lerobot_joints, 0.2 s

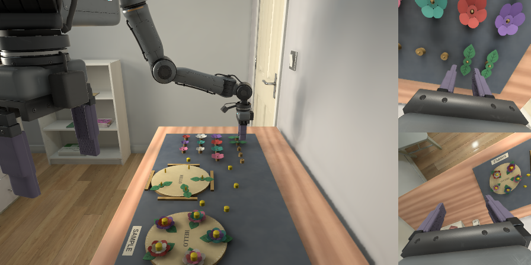R joints -24 102 9 126 -71 0 130, 326 -429 373, 0 0 -100, 0 100 0, 94. L joints 10 12 29 64 -24 -77 9, 426 485 61, 0 0 -100, -28 96 0, 37. Torso joints 747. Base. Camera 580 -662 530, -28 89 -37, 96 29 -1
{"right_j1.pos": -23.8, "right_j2.pos": 102.0, "right_j3.pos": 9.2, "right_j4.pos": 126.2, "right_j5.pos": -71.4, "right_j6.pos": 0.2, "right_j7.pos": 129.7, "right_grip.pos": 100, "left_j1.pos": 9.7, "left_j2.pos": 11.6, "left_j3.pos": 29.3, "left_j4.pos": 64.1, "left_j5.pos": -24.1, "left_j6.pos": -77.2, "left_j7.pos": 8.9, "left_grip.pos": 40, "t1.pos": 747.3, "forward.pos": 0.0, "left.pos": 0.0, "turn_left.pos": 0.0}

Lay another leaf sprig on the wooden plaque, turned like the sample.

{"right_j1.pos": -23.7, "right_j2.pos": 102.0, "right_j3.pos": 9.2, "right_j4.pos": 126.2, "right_j5.pos": -71.5, "right_j6.pos": 0.2, "right_j7.pos": 129.7, "right_grip.pos": 100, "left_j1.pos": 10.6, "left_j2.pos": 12.3, "left_j3.pos": 29.3, "left_j4.pos": 62.4, "left_j5.pos": -24.4, "left_j6.pos": -76.7, "left_j7.pos": 8.2, "left_grip.pos": 40, "t1.pos": 747.3, "forward.pos": 0.0, "left.pos": 0.1, "turn_left.pos": 0.0}
